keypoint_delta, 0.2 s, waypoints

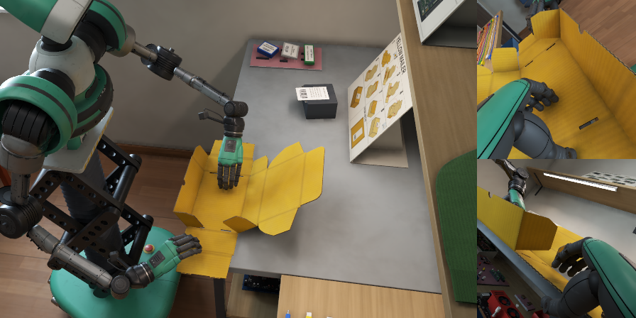R -153 1197 862, 65 60 48, 48 -80 35, 46, tips 15 17 124, 21 78 125, 4 78 125, -12 78 122, -28 80 109. L -53 1182 1146, -4 100 0, 15 0 99, 77, tips 15 -2 125, 21 -92 125, 3 -95 126, -12 -92 122, -27 -92 108. Base. Camera 2000, -1 70 72, 100 1 0

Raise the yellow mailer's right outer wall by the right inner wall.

R515480499496504500500497504t500500500i500500500m500501500r500500500l500500500 L499514499495495507496503516t501499499i500500500m501505501r500500500l500498500 B500500500
